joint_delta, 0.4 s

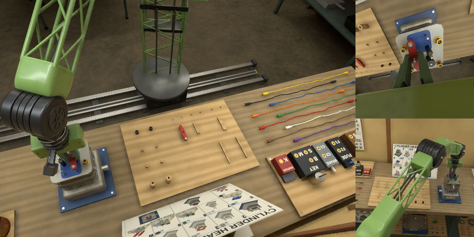R joints 15 63 57 0 60 -33, 1079 -279 219, 0 0 -100, 30 -95 0, 17. Torso joints 853. Base. Camera 1339 -40 864, -53 9 -85, 4 100 9

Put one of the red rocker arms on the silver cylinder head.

R501499501506500496515 B500500500
